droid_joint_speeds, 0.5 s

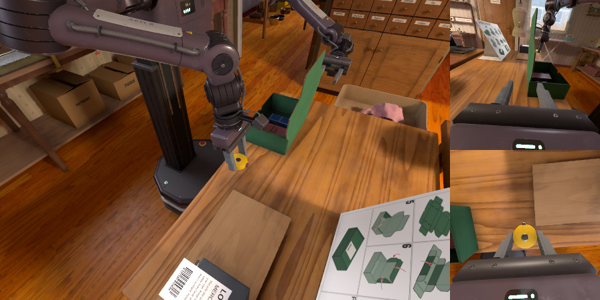R joints 104 64 -120 112 -65 -9 -44, 460 -298 866, 18 0 -98, -1 -100 0, 49. L joints 67 47 -101 55 -9 79 -130, 569 209 888, -1 -98 -18, -100 1 0, 51. Torso joints 714. Base. Camera 655 -658 1324, -38 58 -72, 86 51 -4

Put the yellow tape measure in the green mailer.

[-0.10, -0.60, 0.17, 0.19, -0.12, -0.09, 0.79, 0.60, -0.01, -0.01, 0.00, -0.02, 0.01, 0.01, 0.00, 0.54, 0.006, 0.000, 0.000, 0.000]
